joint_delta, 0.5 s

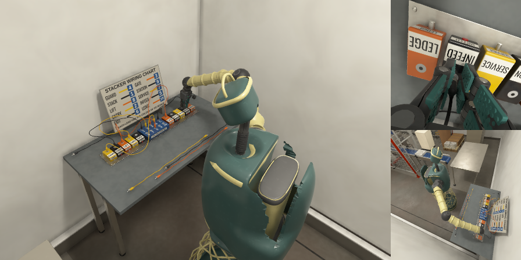R joints 111 57 36 66 -65 -52 8, 844 -707 929, 20 -5 -98, 15 99 -2, 14. Torso joints 724. Base. Camera -263 829 2212, 42 -65 -63, -83 -55 1

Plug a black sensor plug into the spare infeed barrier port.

R484494502487510501492486 B500500500
